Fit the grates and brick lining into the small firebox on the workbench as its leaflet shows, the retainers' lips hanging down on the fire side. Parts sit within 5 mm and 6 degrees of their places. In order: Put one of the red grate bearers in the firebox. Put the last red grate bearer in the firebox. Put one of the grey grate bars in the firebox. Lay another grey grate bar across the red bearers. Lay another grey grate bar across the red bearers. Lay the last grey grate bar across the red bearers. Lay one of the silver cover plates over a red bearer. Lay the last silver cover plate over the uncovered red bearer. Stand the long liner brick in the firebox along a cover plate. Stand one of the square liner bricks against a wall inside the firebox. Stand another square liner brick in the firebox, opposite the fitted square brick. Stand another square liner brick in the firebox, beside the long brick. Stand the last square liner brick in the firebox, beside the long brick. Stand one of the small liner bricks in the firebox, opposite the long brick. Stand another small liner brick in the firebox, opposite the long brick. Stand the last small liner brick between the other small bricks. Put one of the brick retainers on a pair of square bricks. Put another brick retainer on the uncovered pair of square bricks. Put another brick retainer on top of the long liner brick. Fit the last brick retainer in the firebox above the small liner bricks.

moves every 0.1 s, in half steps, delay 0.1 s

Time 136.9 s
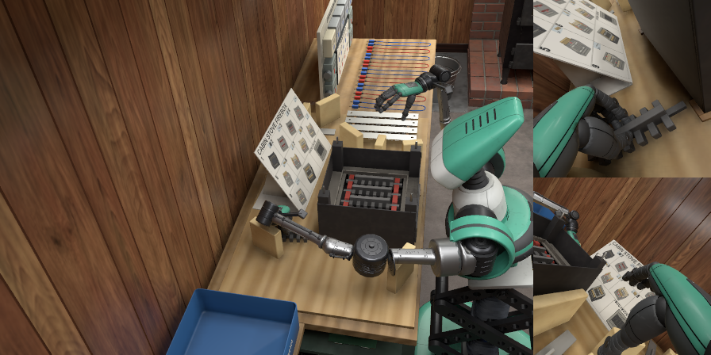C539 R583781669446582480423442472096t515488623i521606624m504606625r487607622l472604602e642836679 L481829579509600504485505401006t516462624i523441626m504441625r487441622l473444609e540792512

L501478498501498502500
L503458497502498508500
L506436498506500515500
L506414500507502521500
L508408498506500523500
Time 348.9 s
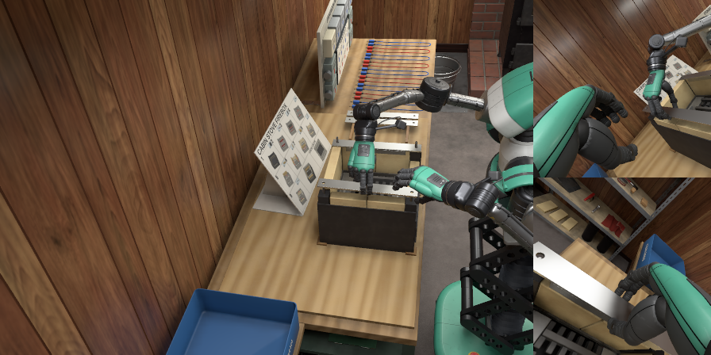C539 R546774565498600495478494403032t516523624i524571625m507570625r490542556l478542551e610749645 L567739516464582544554557438042t515482625i522425626m504425625r487424622l472423609e654769457

R502506499
R502510501
R502508501
hold
hold
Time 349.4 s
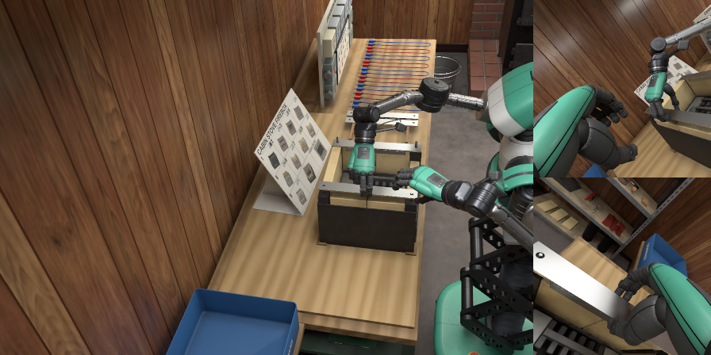C539 R546777565498600495478494403032t516523624i524571625m507570625r490542556l478542551e610750646 L567739516464582544554557438042t515482625i522425626m504425625r487424622l472423609e654768457

hold
hold
R500508500
R500520500
R502522499
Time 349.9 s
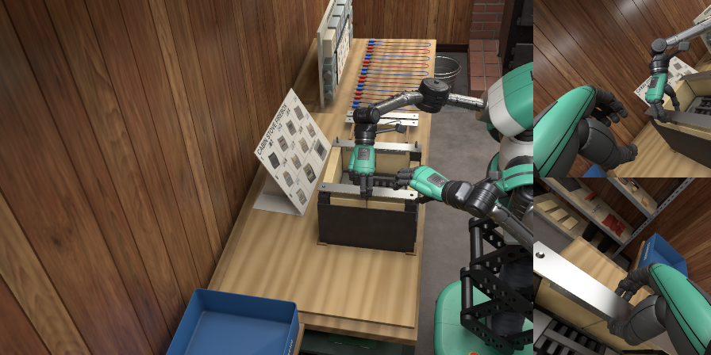C539 R546779565498600495478494403032t516523624i524571625m507570625r490542556l478542551e609752647 L567739516464582544554557438042t515482625i522425626m504425625r487424622l472423609e654768457

R502514501
R502510501
R500506500
R502502499
hold
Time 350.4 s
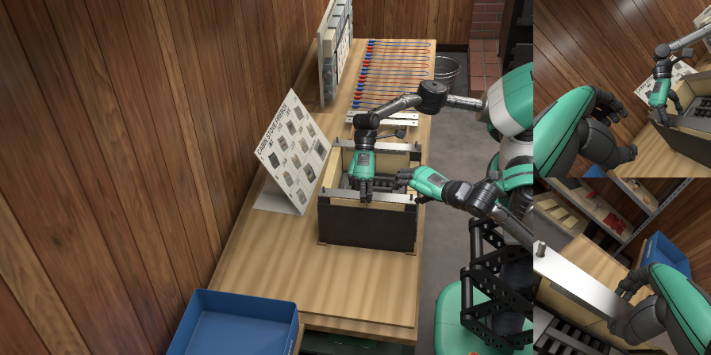C539 R546782565498600494478494403032t516523624i524571625m507570625r490542556l478542551e609753648 L567739516464582544554557438042t515482625i522425626m504425625r487424622l472423609e654768457

hold
R502498499t501521494i499489497m499490497
R502494499t500507498i500496499m500497499
R502478499t500499500i500501500m500501500
R501458504500502500500t500499500i500502500
R505444517498510501500t500499500i500502500m500502500e511466510
R509444535500520500500t500494500i500506500m500506500r500500503l500499503
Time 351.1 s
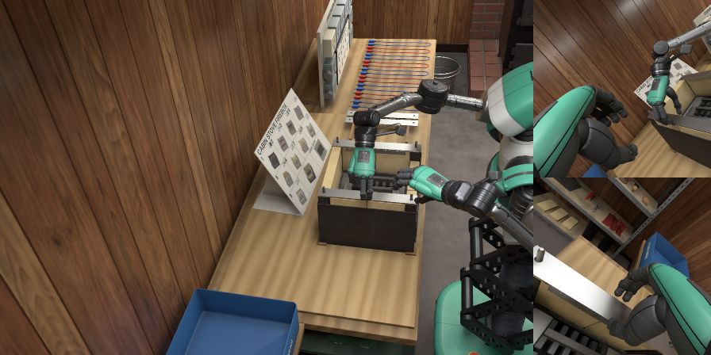C539 R546778565498600494478494403034t516522624i524571625m507571625r490542556l478542551e609752647 L567739516464582544554557438042t515482625i522425626m504425625r487424622l472423609e654768457

R513456559500532500500r500499504
R516472578500542500500r500497504l501498506
R519488590499546498500r500499505l500499503e548472595
R521494589498548501500t499500500e554468587
R521498588500548500500r500500504l500500502e560472579
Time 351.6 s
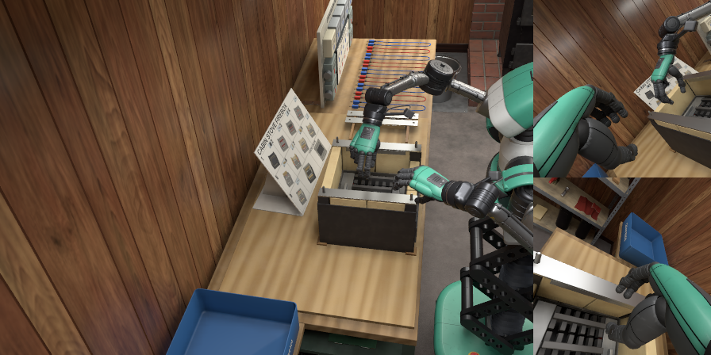C539 R550769581496600495450494414045t516517624i524577625m507577625r490540561l478540556e618743665 L567739516464582544554557438042t515482625i522425626m504425625r487424622l472423609e654769457

R521498588499548498500r500500502e559474567
R521504588499546498500r500500502e559480559
R521504588500546500500l500500502e559482553
R521506588502548499500r500500501e555488545
R518506586500548500500l501500501e556486539
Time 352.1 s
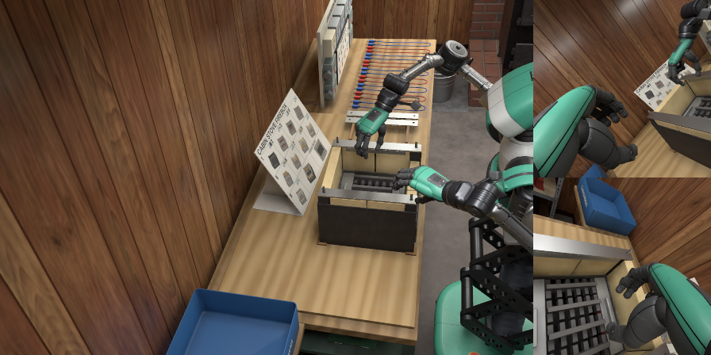C539 R555770605494600496418493444045t515517624i524577625m507577625r490541565l478540558e634737683 L567739516464582544554557438042t515482625i522425626m504425625r487424622l472423609e654769457

R518508586499548498500l501499501
R521508588499548498500
R521510588502548499500
R519512588502548499500e545498523
R518510586501548498500e542498520
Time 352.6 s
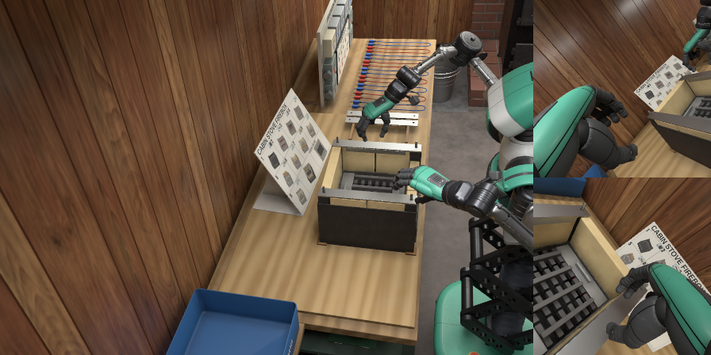C539 R560772628492600499402492484045t515517624i524577625m507577625r490540566l479539560e648736693 L567739516464582544554557438042t515482625i522425626m504425625r487424622l472423609e654769457

R518510586501548498500e538502519
R519510588502548499500e534506518
R519510588502548499500e531508517
R521510588502548499500e526508514
R519512588501548498500e522510513
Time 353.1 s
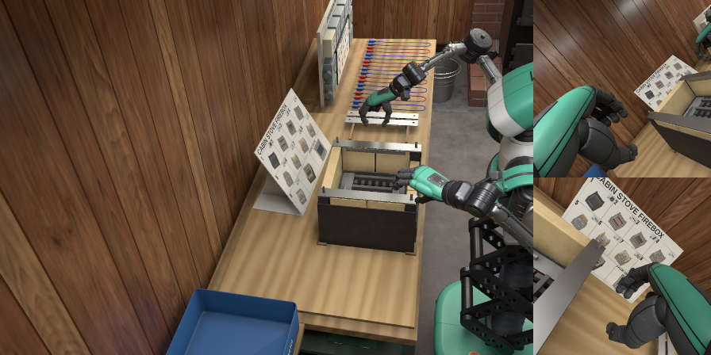C539 R565775651492600502404492528045t515517624i524577625m507577625r490540566l479539560e658737699 L567739516464582544554557438042t515482625i522425626m504425625r487424622l472423609e654769457

R519512588502548499500e520510511
R519512588502548499500e517510510
R519512588502548499500e517508508
R519512588501548498500
R519512588501548498500
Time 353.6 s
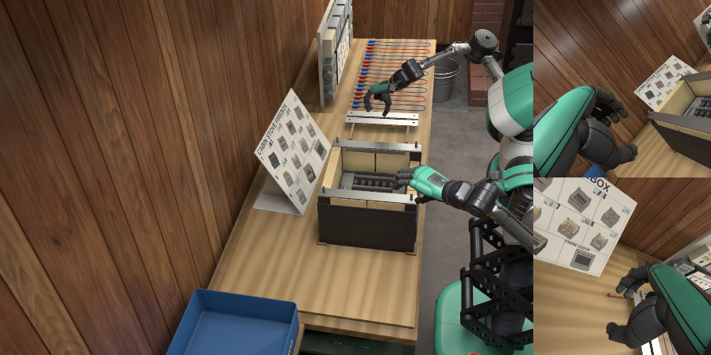C539 R571778677493600505428492569045t515517624i524577625m507577625r490540566l479539560e665741702 L567739516464582544554557438042t515482625i522425626m504425625r487424622l472423609e654769457

R517514589501548498500
R517516589501548498500
R519516590502550499500e501504502
R519516588502550499500e498502501
R519518588502548499500e496504501
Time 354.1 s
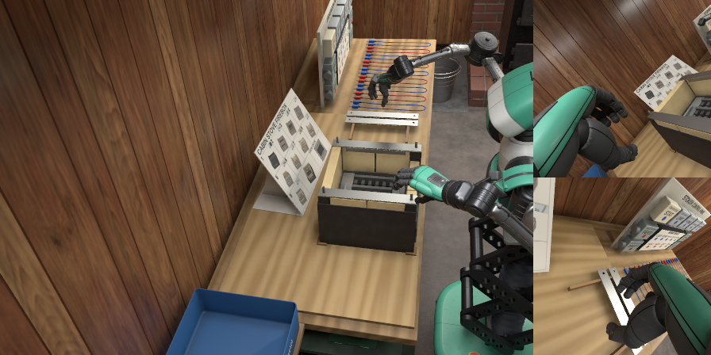C539 R575782698496600507461492592045t515517624i524577625m507577625r490540566l479539560e666743704 L567739516464582544554557438042t515482625i522425626m504425625r487424622l472423609e654769457

R518522586501546498500
R518524586502546499500
R518530586502548499500
R517536582502546499500
R515548564502536499500e481508499
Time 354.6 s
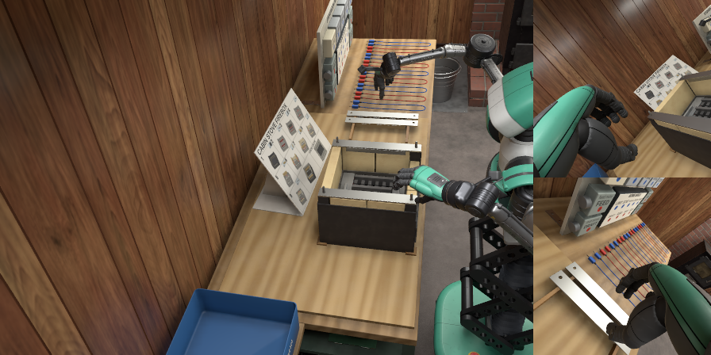C539 R580788721500600508503492600045t515517624i524577625m507577625r490540566l479539560e664746704 L567739516464582544554557438042t515482625i522425626m504425625r487424622l472423609e654769457

R510558545502526499500e484518502
R506556521502514499500e491526506
R502548508e496526507
R500526500
hold
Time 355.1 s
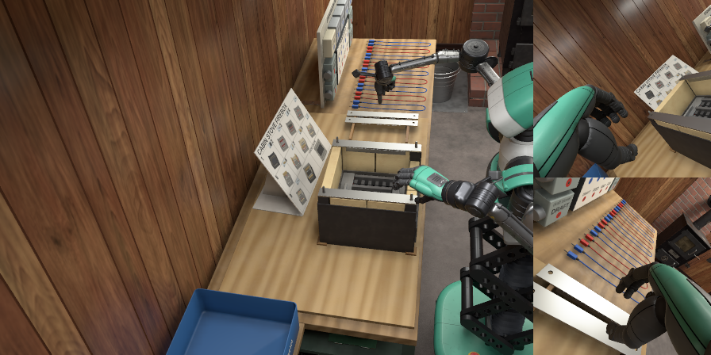C539 R582802731502600509524491597045t515517624i524577625m507577625r490540566l479539560e661751705 L567739516464582544554557438042t515482625i522425626m504425625r487424622l472423609e654768457

hold
hold
R506530507
R510562514
R508586516498500501500e505540511
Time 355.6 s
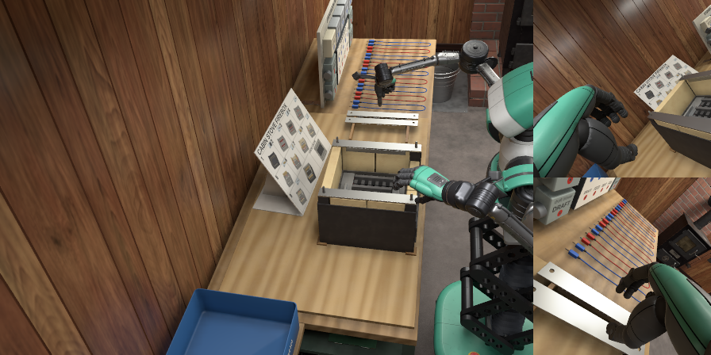C539 R582805731502600509523491597045t515517624i524577625m507577625r490540566l479539560e661752706 L567739516464582544554557438042t515482625i522425626m504425625r487424622l472423609e654768457

R505588513e501544510
R504572507e498536509
R502548501
R502532499
R502524499
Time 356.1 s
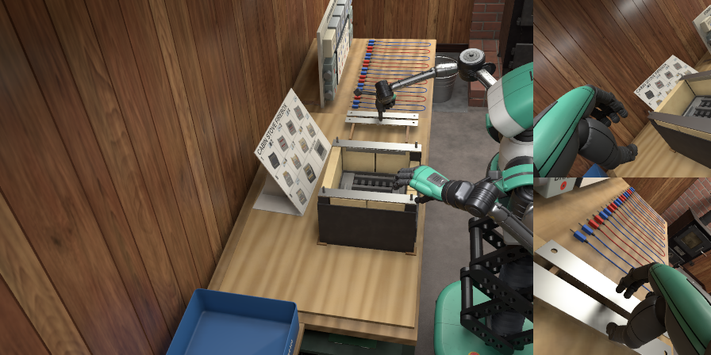C539 R584825734502600508524492597045t515517624i524577625m507577625r490540566l479539560e661762708 L567739516464582544554557438042t515482625i522425626m504425625r487424622l472423609e654769457

R500512500
Rt501499501
hold
Rt501498501
hold
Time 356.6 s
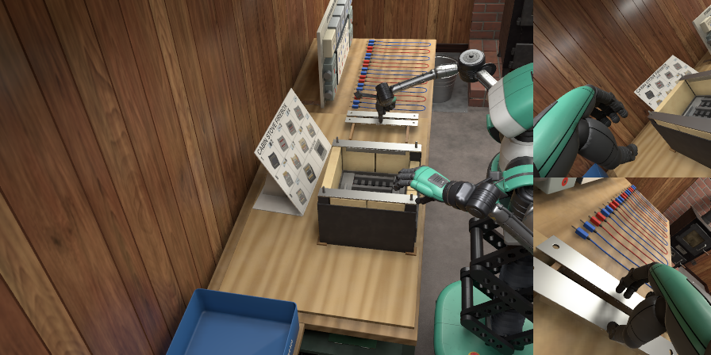C539 R584826734501600508524492597044t514518624i524577625m507577625r490540566l479539560e661762708 L567739516463582544554557438042t515482625i522425626m504425625r487424622l472423609e654769457

R500504500t501497501
R499498496
R496496485t501497501
R493498473
R494504477t500500499
R498510486t500501499
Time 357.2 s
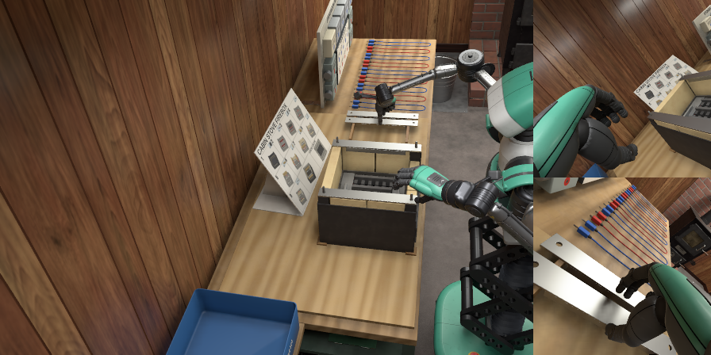C539 R583826731502600508523492597047t515515625i524577625m507577625r490540566l479539560e660762708 L567739517464582544554557438042t515482625i522425626m504425625r487424622l472423609e654769457

R500516494
R500516500
hold
R500502500
Rm500501501
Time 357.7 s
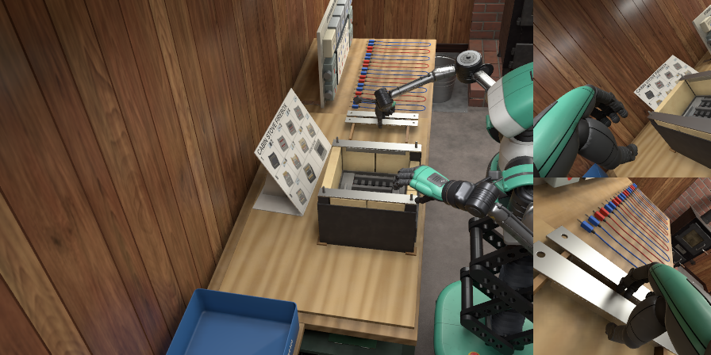C539 R583829729502600508524492597045t515516624i524577625m507576625r490540566l479539560e659762707 L567739516464582544554557438042t515482625i522425626m504425625r487424622l472423609e654769457

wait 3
Rt500505500i500495500
hold
Ri499500500
Rt499503500i499501500
Rt499503500
Rt500503500
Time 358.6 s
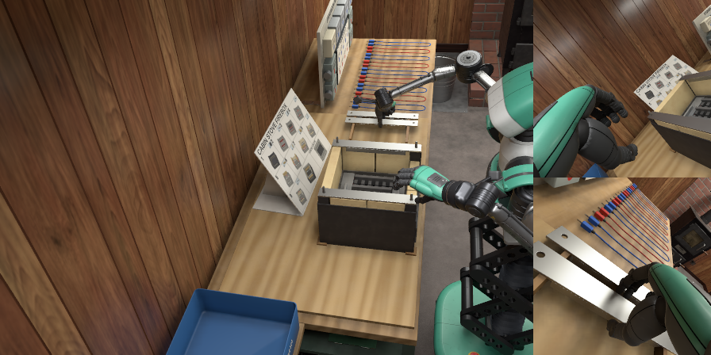C539 R583829729502600508523491597039t515522624i523577625m507576625r490540566l479539560e659762707 L567739516464582544554557438042t515482625i522425626m504425625r487424622l472423609e654769457

Rt500503500
Rt500503500
Rt500503500
Rt500503500
Rt500504499i500497499m500497499
Rt501514496i499492499m500491498r500500498l500500498
Rt502524492i499487498m499487496r500500497l501500497
Rt503526491i499486498m499487496
Ri499486497m499486496r500500497l501501497
Rr500500497
